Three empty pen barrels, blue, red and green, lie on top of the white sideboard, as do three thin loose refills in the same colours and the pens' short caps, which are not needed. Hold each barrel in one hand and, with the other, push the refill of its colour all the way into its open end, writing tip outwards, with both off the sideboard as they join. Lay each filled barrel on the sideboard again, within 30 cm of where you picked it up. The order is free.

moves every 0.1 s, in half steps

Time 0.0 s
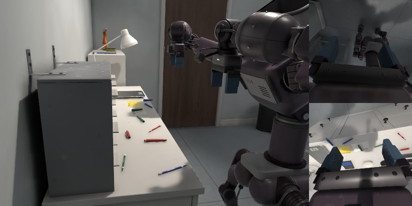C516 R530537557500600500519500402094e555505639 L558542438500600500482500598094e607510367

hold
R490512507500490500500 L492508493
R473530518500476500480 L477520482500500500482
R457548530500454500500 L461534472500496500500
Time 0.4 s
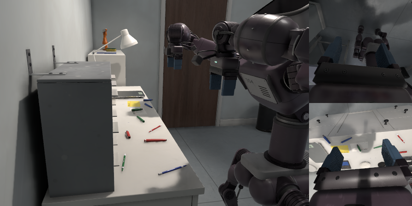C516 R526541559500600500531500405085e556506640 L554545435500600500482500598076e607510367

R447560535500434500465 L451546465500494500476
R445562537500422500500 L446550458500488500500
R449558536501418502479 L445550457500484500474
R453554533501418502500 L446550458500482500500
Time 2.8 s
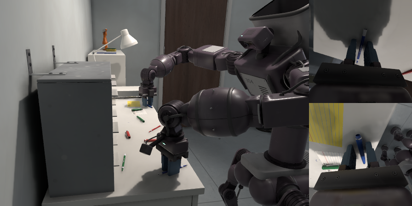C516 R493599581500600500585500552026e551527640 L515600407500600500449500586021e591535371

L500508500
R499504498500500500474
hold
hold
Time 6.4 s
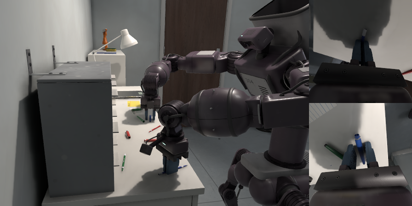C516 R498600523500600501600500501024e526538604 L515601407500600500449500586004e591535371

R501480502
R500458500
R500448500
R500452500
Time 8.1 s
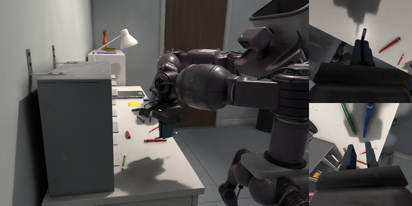C516 R502581516460587472583547529024e530531614 L511582434500600499443500582004e580531378

R518482481479464546500 L486486598501490502500e444506545
R517488482479466546500 L486490598502490499500
R517486482478466547500 L486486598500490500500
R522486486478464547500 L489486598500492500500
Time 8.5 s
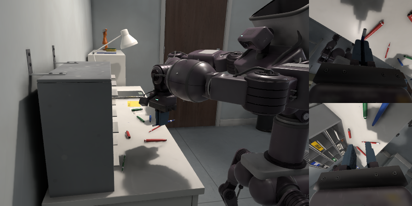C516 R506578513445567450557573537024e535535622 L509579452500600500437500578004e568533388

R524484485478464547500 L486486598500492500500
R525488483479464546500 L486488598500492500500e447498565
R528488484479466546503 L486486598500494500500e449494569
R532486486478466547500 L488486600500496500500e453496573
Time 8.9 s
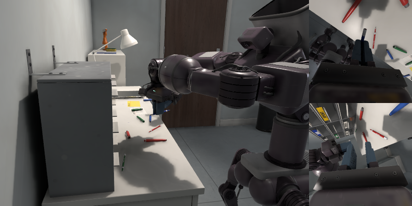C516 R513575509445534424514594532024e541543629 L506576476500600500433500574004e556533402

R536488485478466544500 L491488594e457498573
R535490486482470539500 L502490579
R530492487486476531500 L510494560
R517494492490486517500 L510496533
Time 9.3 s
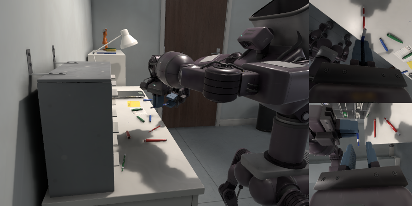C516 R520573507456511411484597520027e547555633 L507574492500600500433500574004e549532415

hold
hold
hold
R500502500
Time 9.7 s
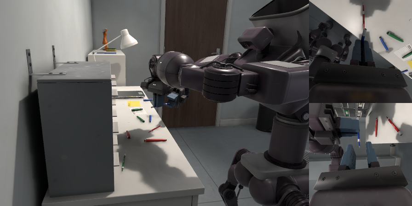C516 R520572507456509411483597519027e548557634 L507574492500600500433500574004e549532416

L500500500
R492498489
R474492472
R464492462500500500494
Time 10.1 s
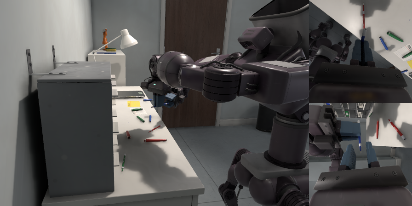C516 R517572504456509411483597519027e546557631 L507574492500600500433500574004e549532416

R467496467 L499502498
R477500480
L500500500
hold
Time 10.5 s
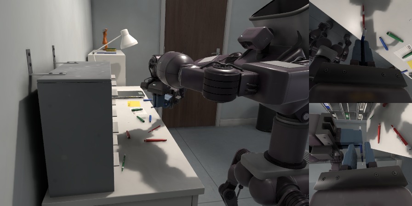C516 R512571499456509411483597519021e542558626 L507574492500600500433500574004e549532416

R501498502500502500479
R500500500
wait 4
L500500500500500500512
hold
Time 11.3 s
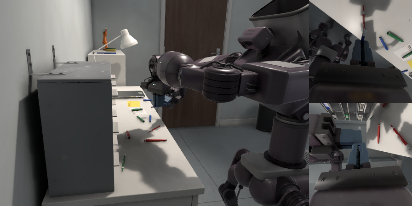C516 R512572499455510411483597519005e542558626 L507574492500600500433500574004e549532416

hold
hold
R500500500
hold
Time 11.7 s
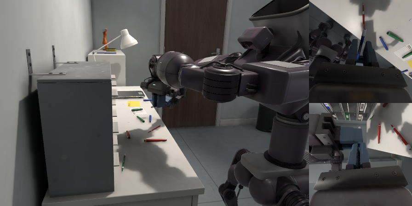C516 R512571499456509411483597519005e542558626 L507574492500600500433500574016e549532416

L493492500
L482476499
R505506506 L475476514500488500504
R516520515 L478500537500470500500
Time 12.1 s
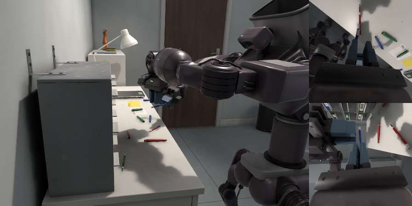C516 R513572500456509411483597519005e543558626 L503570494500600500428500569016e548531418

R528534527 L484522552500452500505
R535546533 L490524543500440500500
R541548537e544530535 L494518535500436500500e490506530
R545550539e549530535 L495518534500434500500e492504529
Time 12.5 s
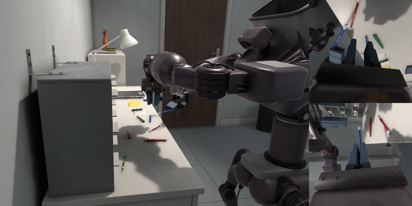C516 R520580506456509411483597519005e550564633 L501575502501600500407500538021e545533427

R538546537e550530533 L493524540498438501504
R532540529500498500500e545528526 L491534552500448500500
R520526517e530518517 L490542563501466502500
R509512508e513510508 L489552571
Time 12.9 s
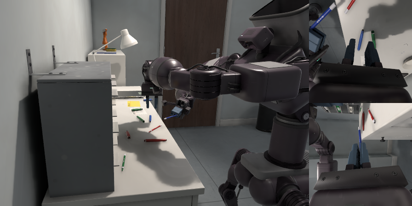C516 R527589512456509411483597519005e559570638 L499583515500600500400500500025e542536438

Re501502502 L490558563500496500500
L493558543
L496540521
L499518508
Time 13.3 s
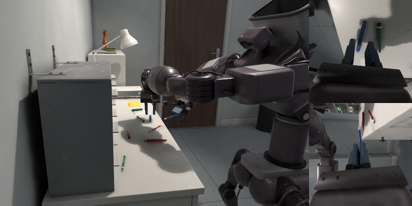C516 R527589512456509411483597519005e560570638 L498592523500600500400500499025e541542448

hold
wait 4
R502500499
hold
hold
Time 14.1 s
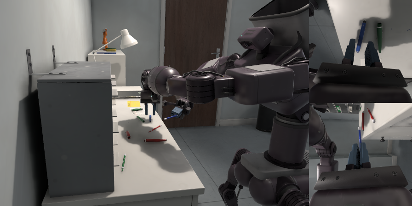C516 R527589512456509411483597519005e560570638 L498593523500600500400500499025e542543448

hold
L502518503500502500500
L502536506500504500500
R500502500 L502540506
L500526503
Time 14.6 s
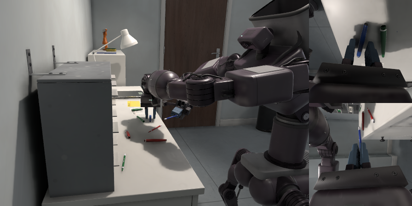C516 R527589512456509411483597519005e560570638 L498599524500600500400500501025e542546449

L502512499
hold
L500502500
L500502500500500500474
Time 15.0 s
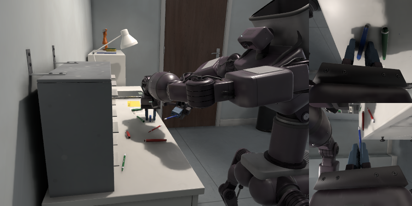C516 R527589512456509411483597519005e560570638 L498600524500600500400500501025e542547449

hold
hold
hold
hold
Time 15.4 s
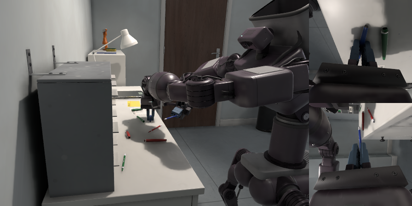C516 R527589512456509411483597519005e560570638 L498600524500600500400500501010e542547449

L500502500
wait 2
L500474500
L499446498500504500500
L495424484500528500500e497452482
R500498500 L495426466500552500500e497450470
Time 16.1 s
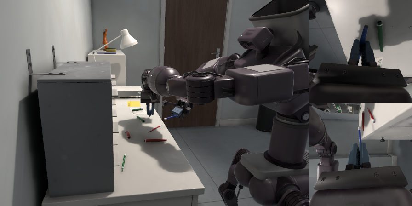C516 R527589512456509411482597519005e560570638 L498593524500600500400500505010e541542447

R491486492 L490446447500566500500e502464456
R478472481 L487472437499572498500e504482449
R468456471 L483482425500574500500e509486443
R462446466 L482482416498570501500e513486438
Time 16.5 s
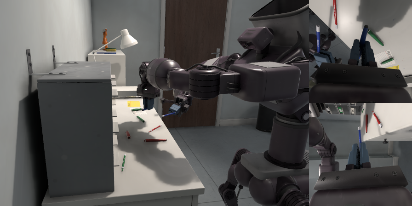C516 R523583509456509411483597519005e554566635 L495583510500600500418500558010e542536437

R459438463 L480476404498546501500e517484432
R461446462 L481478399500520500500e520486430
R461464465 L478480394e523486430
R466480468 L478478398
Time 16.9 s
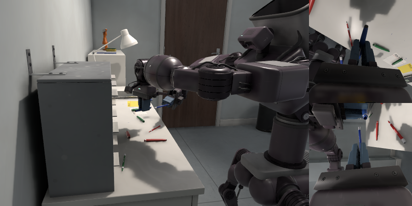C516 R515572501456510411483597519005e544557628 L490578488499600500433500574010e547533422

R476492478 L487480417
R485498486 L495484441
R494500495 L500490470
L500496490
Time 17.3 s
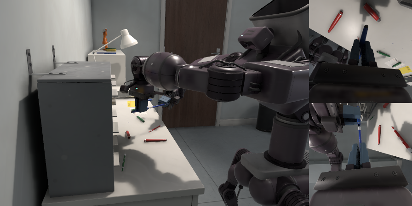C516 R511571497456509411483597519005e541557624 L489574475499600500432499574010e550531413

hold
hold
R500500500
hold
